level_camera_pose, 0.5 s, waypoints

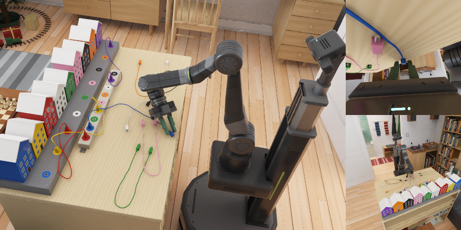R 70 1076 995, 41 64 -65, 85 0 53, 24. Base. Camera 1962, 5 70 71, 100 -7 0
R517769499541564435585500553024 B500500500

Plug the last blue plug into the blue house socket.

R518770498541564435585500553000
